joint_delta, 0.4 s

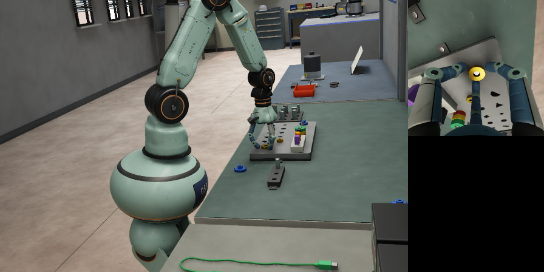R joints -40 19 132 -11 25 -79, 256 228 27, -1 -1 -100, -63 78 0, 41, tips 0 -28 147, 25 14 146, -25 14 147. Torso joints 282. Base. Camera 515 -1375 572, -28 92 -29, 96 26 -11

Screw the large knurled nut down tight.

R499500501497499012501t500500500i500500500m500500500 B500500500
